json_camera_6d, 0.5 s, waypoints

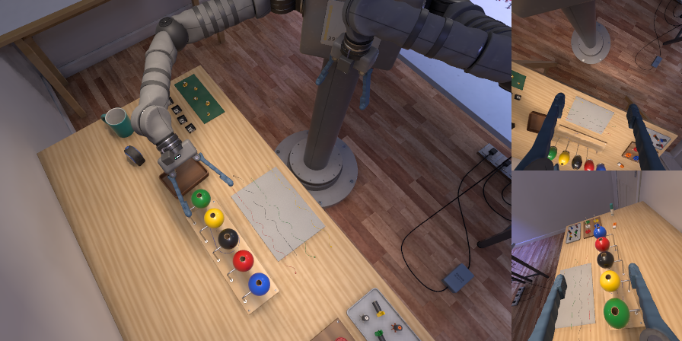R -129 73 896, 55 80 25, -80 59 -10, 124. L 236 -216 892, 3 43 90, 78 55 -29, 124. Camera 1086, -4 -43 -90
{"right": {"position": [-0.129, 0.073, 0.896], "rotation": [0.220, 0.144, -0.965, -0.803, 0.588, -0.096], "gripper": 0.124}, "left": {"position": [0.236, -0.216, 0.892], "rotation": [0.620, -0.716, 0.320, 0.784, 0.548, -0.293], "gripper": 0.124}}

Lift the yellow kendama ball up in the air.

{"right": {"position": [-0.143, 0.079, 0.894], "rotation": [0.342, 0.092, -0.935, -0.795, 0.558, -0.236], "gripper": 0.124}, "left": {"position": [0.236, -0.216, 0.892], "rotation": [0.620, -0.716, 0.320, 0.784, 0.548, -0.293], "gripper": 0.124}}
